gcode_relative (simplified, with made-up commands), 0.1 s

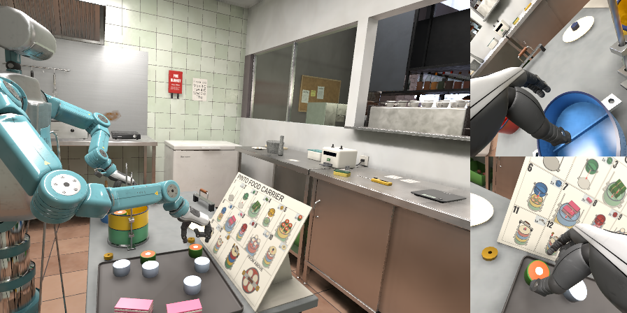R 572 -271 843, 7 24 -97, 97 -26 0, 37, tips 15 11 125, 15 83 125, 6 44 74. L 388 151 864, 5 1 -100, -100 -4 -5, 81, tips 15 1 124, 21 -95 125, 4 -95 125. Base. Camera 273 -1104 1279, 45 88 -16, 89 -45 6

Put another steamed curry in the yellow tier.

T1 G91 G1 X0.3 Y-0.2 Z-6.4 A0.0 B0.0 C0.0 S35.0
T1 M100 (thumb) 0.0 1.5 0.0
T1 M100 (index) 0.5 -1.5 0.0
T2 G91 G1 X0.0 Y0.0 Z0.0 A0.0 B0.0 C0.0 S81.2
